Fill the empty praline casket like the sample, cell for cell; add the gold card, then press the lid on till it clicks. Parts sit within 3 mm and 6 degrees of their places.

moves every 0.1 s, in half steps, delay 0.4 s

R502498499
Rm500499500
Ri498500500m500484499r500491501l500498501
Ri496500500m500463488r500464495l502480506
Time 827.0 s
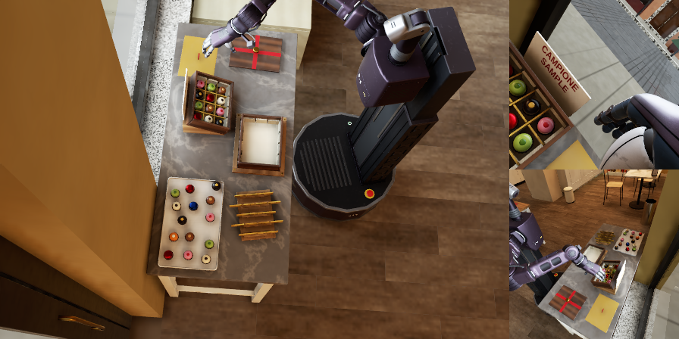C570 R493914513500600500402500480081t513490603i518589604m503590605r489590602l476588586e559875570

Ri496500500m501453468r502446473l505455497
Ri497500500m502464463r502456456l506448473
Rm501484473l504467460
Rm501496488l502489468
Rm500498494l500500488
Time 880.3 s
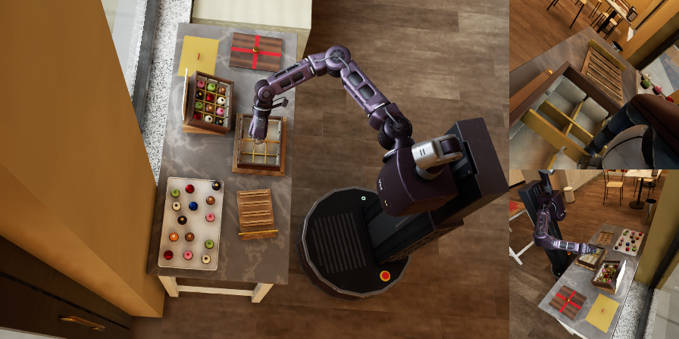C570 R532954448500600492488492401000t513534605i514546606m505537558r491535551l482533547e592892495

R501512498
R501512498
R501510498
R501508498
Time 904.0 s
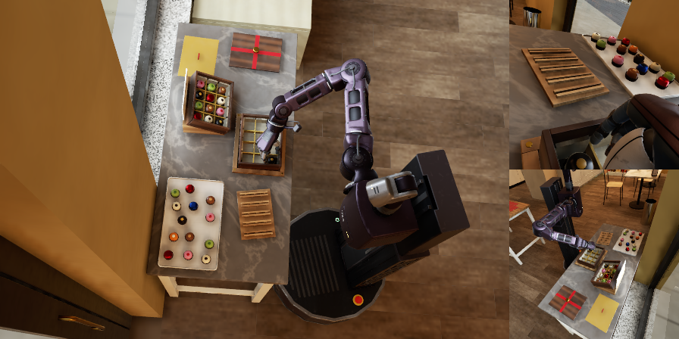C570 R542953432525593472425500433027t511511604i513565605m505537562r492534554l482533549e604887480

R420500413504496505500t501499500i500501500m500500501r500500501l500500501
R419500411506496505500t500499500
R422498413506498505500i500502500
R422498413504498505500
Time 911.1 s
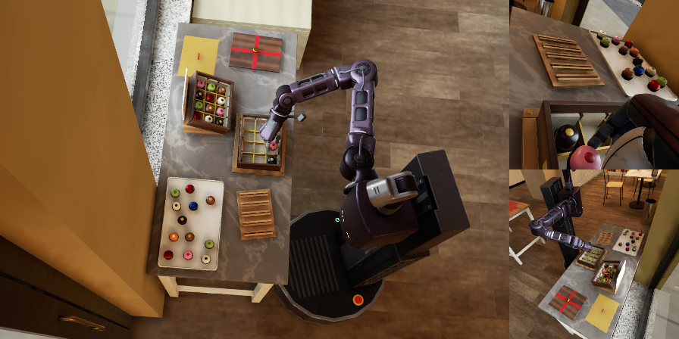C570 R543950442518597484432500427013t512521604i513558605m505536557r492535551l482534546e611887479

R500524500
R502532499
R501532498
R501526498
R499518498t500503500
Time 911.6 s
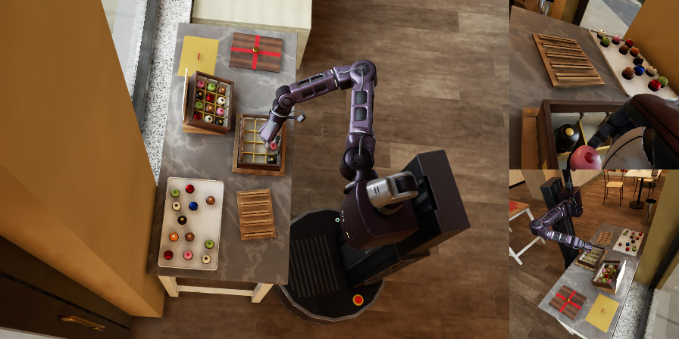C570 R543951442518597484432500427013t512521604i513558605m505536557r492535551l482534546e611887479

R499510498t500501500i500499500
Rt500499500i500501500
hold
hold
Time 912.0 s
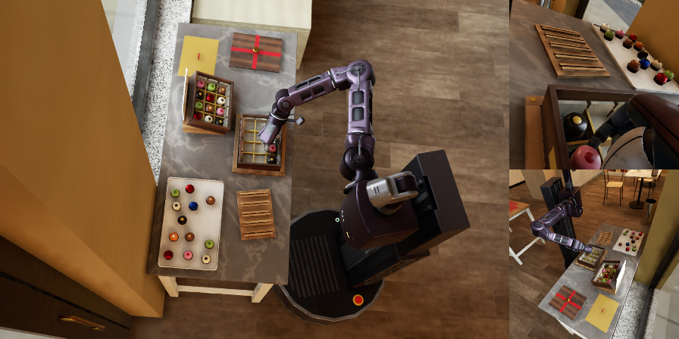C570 R543957442518597484432500427013t512521604i513558605m505536557r492535551l482534546e609888479

hold
R499498498
R498494499t499497500i500503500
R498490499i500503500
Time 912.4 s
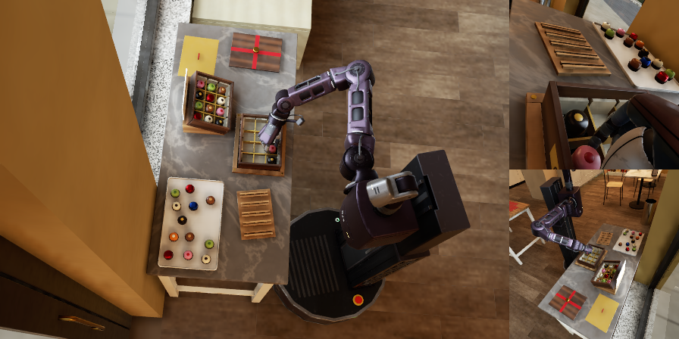C570 R543958442518597484432500427014t513520604i513558605m505536557r492535551l482534546e608888479

R498486499t499497500i500503500
R499474498t500499500i500501500m500500501r500500501l500500501
R497460497t500498500i500502500m500500503r500500502
R486444489500502500500m500500504
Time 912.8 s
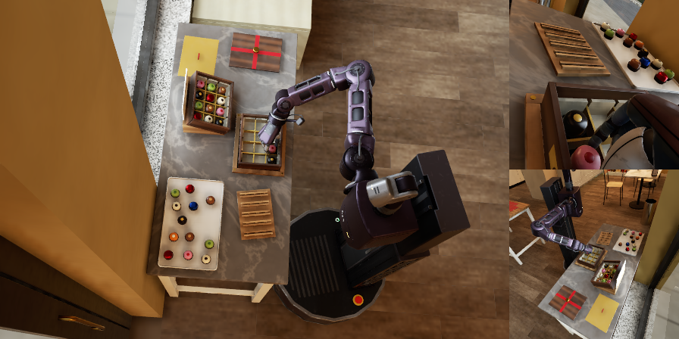C570 R543957442518597484432500427016t513519604i513560605m505536557r492535551l482534546e608888479

R473438479r500500502l500500501
R444454460500504500500m500500502l500500501
R420480442500508500500r500499502l501499502
R405496433500510500500l501499502
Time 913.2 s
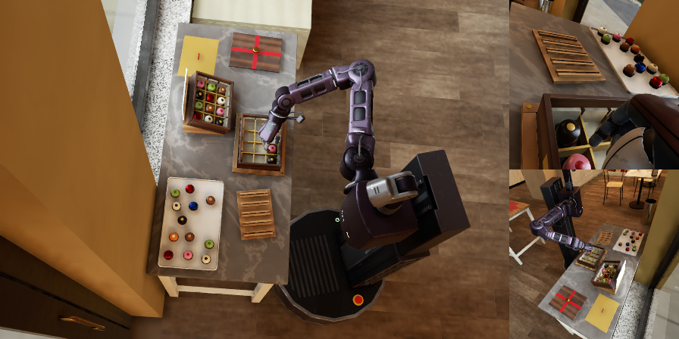C570 R542951442518597484432500427020t512517604i513562605m505536559r492535552l482534547e610887479

R400500432500510500500
R403500433500508500500
R405500433501508502500
R402498431501510502500
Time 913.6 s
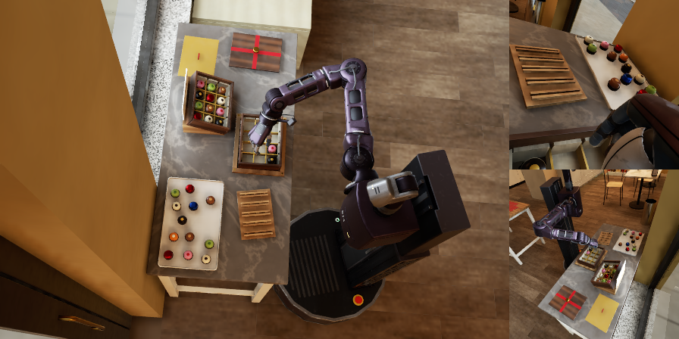C570 R531944434517597483429501430021t512516604i513563605m505536562r492534554l482533549e602886480

R403500433501510502500
R403500433501510502500e401508456
R405500434501510502500e406500451
R405498434501510502500
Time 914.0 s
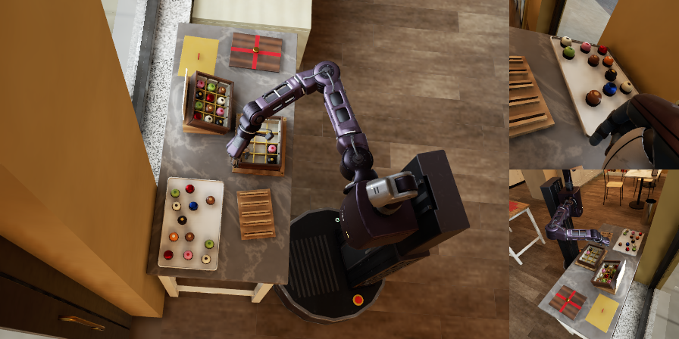C570 R512944422517597482425501434021t512516604i513563605m505536562r492534555l482533550e580888477

R405500434501510502500
R405500434501510502500
R403500433501510502500
R405500434501508502500
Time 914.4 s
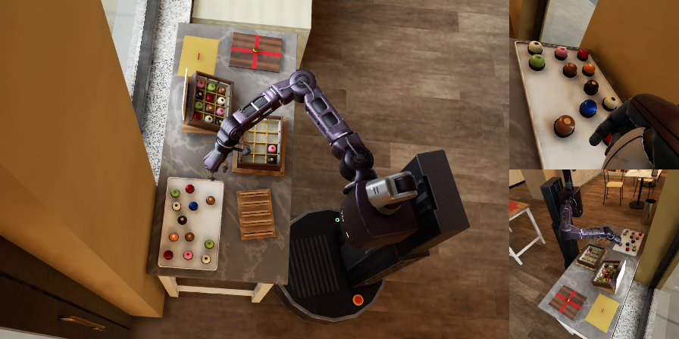C570 R493944409516597481421501439021t512516604i513563605m505536562r492534555l482533550e561890469

R408502436501508502500
R426516449501508504500
R442532461501506504500
R470544482
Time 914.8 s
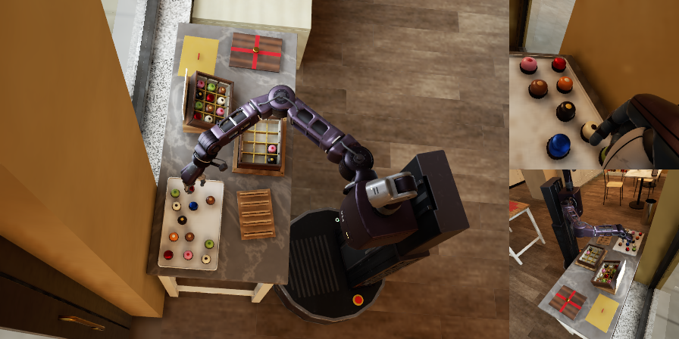C570 R474944396515597480417501444021t512516604i513563605m505536562r492534555l482533550e544891455

R488544493501502502500e491520476
R500528500
R502512499
hold
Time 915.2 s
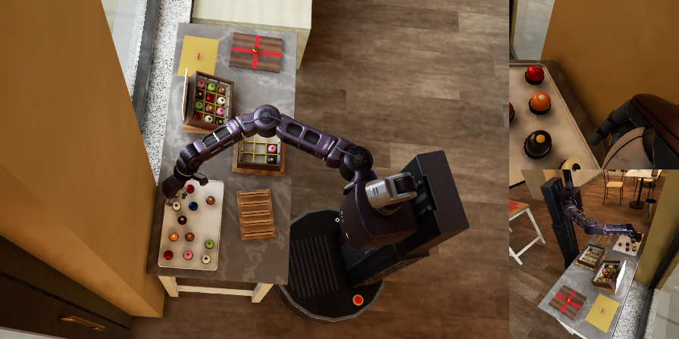C570 R460948387514597480415501447021t512516604i513563605m505536562r492534555l482533550e533894439

hold
hold
hold
R504498499
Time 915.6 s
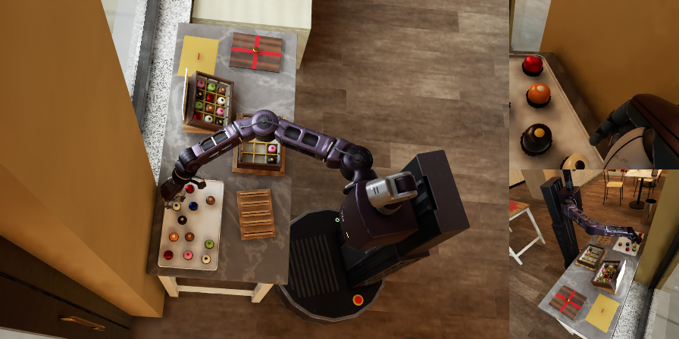C570 R459953387513597480415501447021t512516604i513563605m505536562r492534555l482533550e531897436

R506496500
hold
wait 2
R501510498
R503522495t501504500i500496500
